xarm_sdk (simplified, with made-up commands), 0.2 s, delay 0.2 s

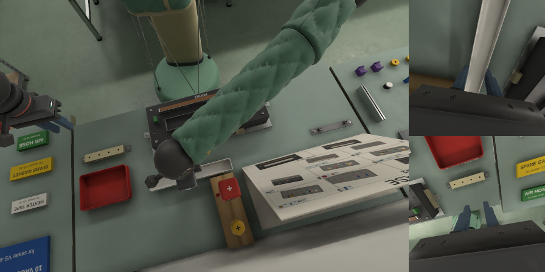R 751 -204 176, 0 0 -100, 19 -98 0, 30. L 872 142 40, 0 0 -100, -97 -23 0, 37. Camera 976 240 665, -34 -7 -94, 1 100 -8
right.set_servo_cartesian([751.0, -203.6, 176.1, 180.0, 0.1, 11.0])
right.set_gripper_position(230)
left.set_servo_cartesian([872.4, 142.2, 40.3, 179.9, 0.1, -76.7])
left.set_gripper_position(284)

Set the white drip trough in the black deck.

right.set_servo_cartesian([750.0, -203.6, 177.0, 179.9, 0.1, 11.1])
left.set_servo_cartesian([794.6, 166.2, 99.5, 179.8, 0.2, -76.7])
left.set_gripper_position(4)
